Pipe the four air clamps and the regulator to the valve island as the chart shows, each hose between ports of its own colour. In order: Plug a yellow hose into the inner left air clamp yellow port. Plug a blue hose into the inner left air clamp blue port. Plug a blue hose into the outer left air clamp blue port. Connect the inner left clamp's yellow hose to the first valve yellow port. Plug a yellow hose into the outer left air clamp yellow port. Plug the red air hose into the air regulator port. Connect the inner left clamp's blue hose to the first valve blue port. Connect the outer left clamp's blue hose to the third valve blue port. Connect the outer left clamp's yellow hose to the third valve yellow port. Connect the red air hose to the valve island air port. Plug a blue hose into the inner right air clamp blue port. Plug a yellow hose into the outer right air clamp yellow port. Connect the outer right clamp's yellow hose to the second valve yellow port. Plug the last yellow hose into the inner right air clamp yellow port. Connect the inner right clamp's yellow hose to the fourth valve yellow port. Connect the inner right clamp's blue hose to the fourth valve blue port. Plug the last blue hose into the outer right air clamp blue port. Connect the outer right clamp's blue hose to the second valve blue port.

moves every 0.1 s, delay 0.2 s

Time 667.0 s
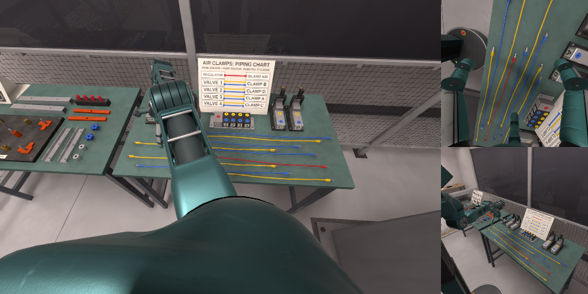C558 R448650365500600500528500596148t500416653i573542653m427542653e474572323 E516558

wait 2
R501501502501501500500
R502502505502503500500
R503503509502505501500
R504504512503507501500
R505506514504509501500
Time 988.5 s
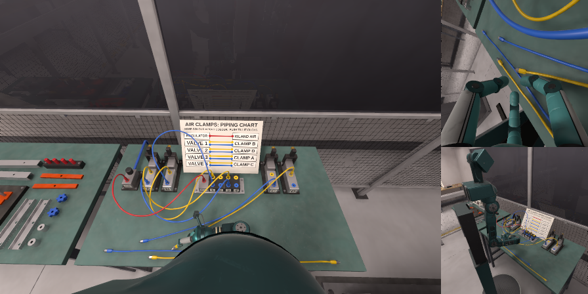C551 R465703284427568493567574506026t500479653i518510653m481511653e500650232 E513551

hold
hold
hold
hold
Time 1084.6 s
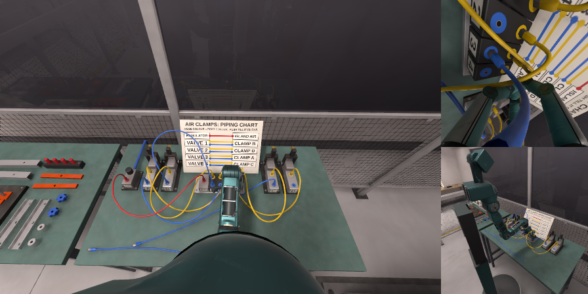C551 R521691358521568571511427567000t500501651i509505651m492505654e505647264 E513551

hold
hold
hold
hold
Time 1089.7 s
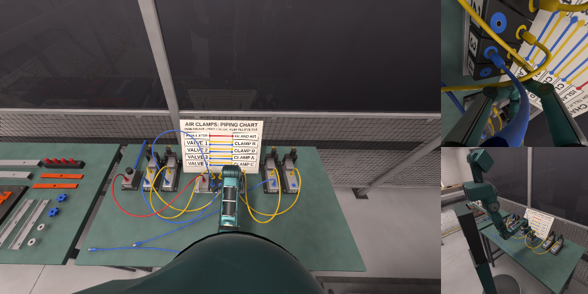C551 R521691358521568571511427567000t500501651i509505651m492505654e505647264 E513551

R500484497501500500500
R500483496
R500482495502500500500
R500482494503500499500
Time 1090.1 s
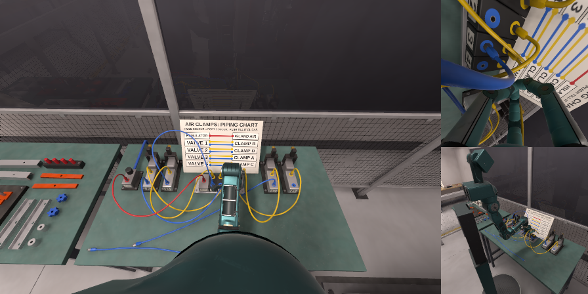C551 R521685357521567571511426566000t500501651i509505651m492505654e505647264 E513551

R500482493504500499500
R500481493505500499500
R501481494505499500500
R501483494504499500500
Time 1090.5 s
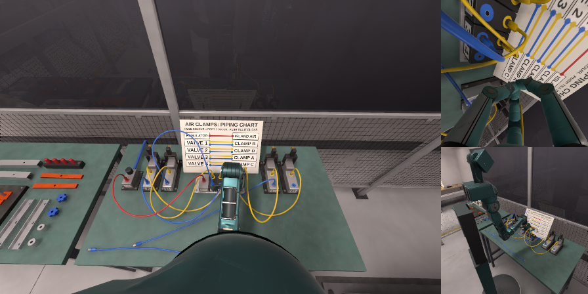C551 R521675354522562575510422562000t500501651i509505651m492505654e505648260 E513551

R501487496503500499500
R501492498
R500496499
hold
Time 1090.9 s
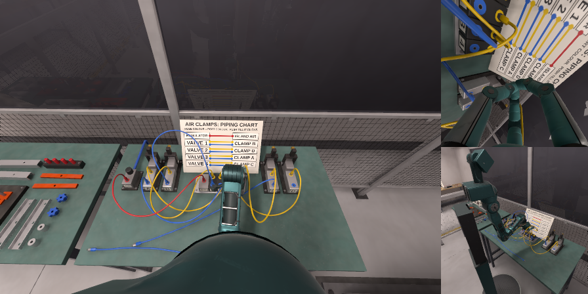C551 R521670353522559578509419559000t500501651i509505651m492505654e505649258 E513551

hold
hold
hold
hold
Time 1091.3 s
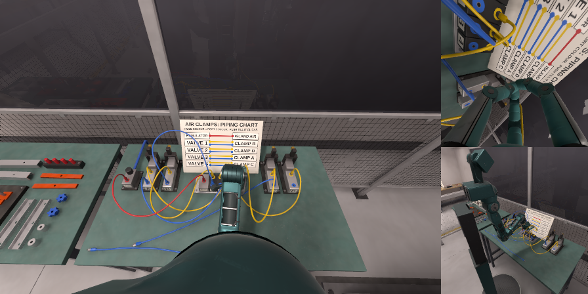C551 R522669353522559578509419558000t500501651i509505651m492505654e505649258 E513551

hold
hold
hold
R500499496501498500500
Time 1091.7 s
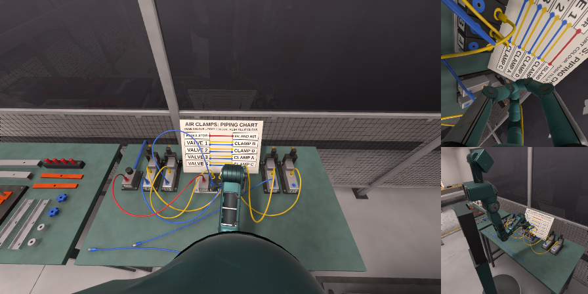C551 R521669353522559578509419558000t500501651i509505651m492505654e505649258 E513551

R499499490501496499500
R498499483501493499500
R497498477502491498500
R496498474502489498500
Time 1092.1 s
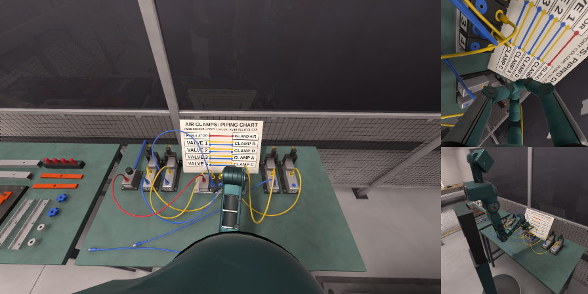C551 R521669350519558579506419558000t500501651i509505651m492505654e505650253 E513551

R495498473502488498500
R495499473501488497500
R495501473500488497500
R494502474499487498500
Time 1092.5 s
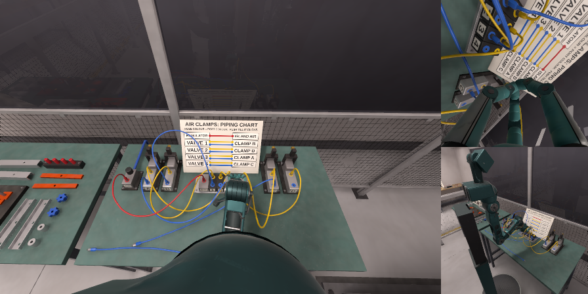C551 R519668339507556583494417556000t500501651i509505651m492505654e503650241 E513551

R493503474498486498500
R493504474498486498500
R493504475498486498500
R492504476497487498500
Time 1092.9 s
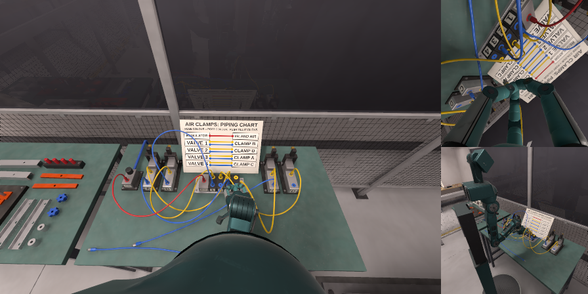C551 R515669326490557581478419554000t500501651i509505651m492505654e500650231 E513551

R491505478496487499500
R490506480496486500500
R489508482496486500500
R488508483496486500500
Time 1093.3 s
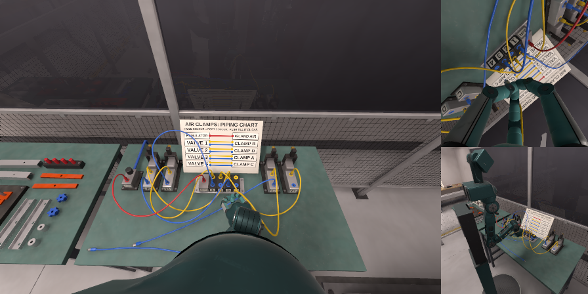C551 R511671317477561576468422553000t500501651i509505651m492505654e497649225 E513551

R489508483496487500500
R489507483496487500500
R490506485496488500500
R492505488497491500500
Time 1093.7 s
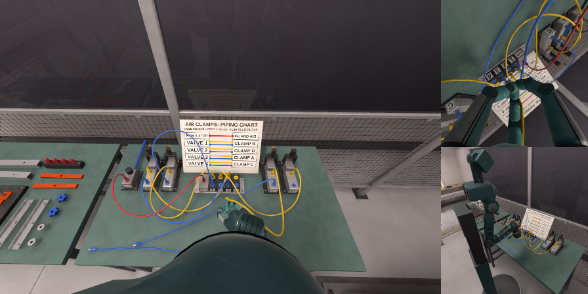C551 R505675308461565565456425549000t500501651i509505651m492505654e495648223 E513551

R495503492498494500500
hold
hold
R500500500
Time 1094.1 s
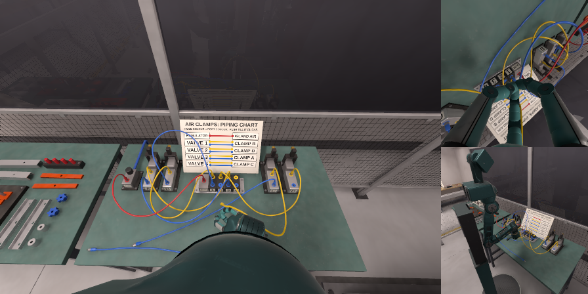C551 R503677304455567559451426547000t500501651i509505651m492505654e495648222 E513551

hold
hold
hold
hold
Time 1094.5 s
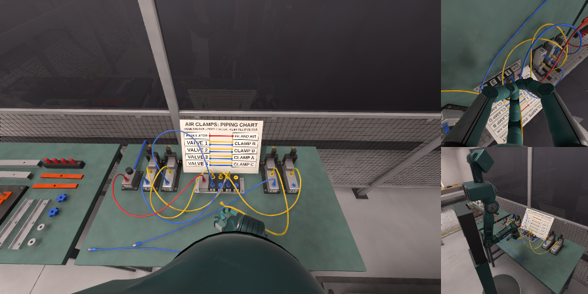C551 R503677304455567558451426547000t500501651i509505651m492505654e495648222 E513551

hold
hold
hold
R498503500500499501500
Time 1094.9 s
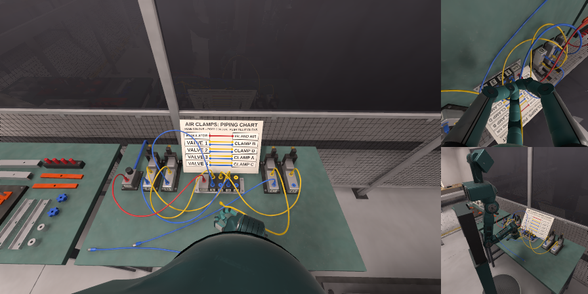C551 R503677304455567559451426547000t500501651i509505651m492505654e495648222 E513551

R497507499499499502500
R494511498498499502500
R492515497497498503500
R491517496496498503500
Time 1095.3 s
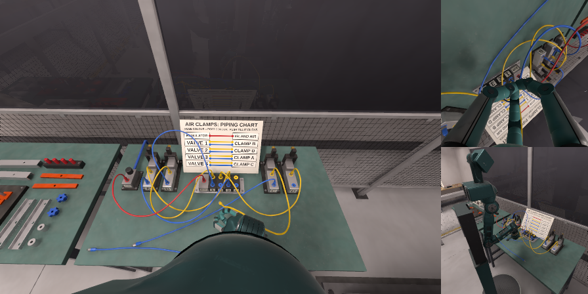C551 R502679304453567557452426547000t500501651i509505651m492505654e495648222 E513551

R491518496496498503500
R490519496496498504500
R490519496495498504500
R490518496494499504500
